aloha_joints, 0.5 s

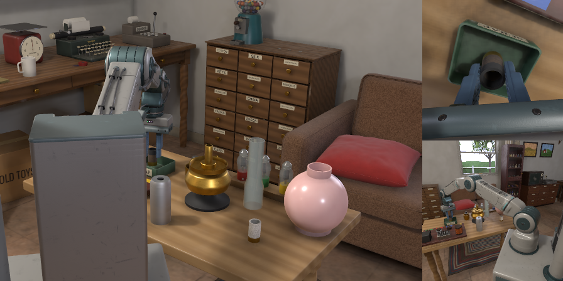R joints 15 62 -1 53 1 65 9, 724 -173 843, 0 1 -100, 41 91 1, 28. Torso joints 483. Base. Camera -781 -8 1460, 91 -21 -36, -21 -98 3
[0.254, 1.080, -0.011, 0.924, 0.022, 1.142, 0.153, 0.26, 0.483, 0.000, 0.000, 0.000]

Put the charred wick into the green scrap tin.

[0.254, 1.111, -0.011, 0.924, 0.023, 1.111, 0.153, 0.44, 0.483, 0.000, 0.000, 0.000]
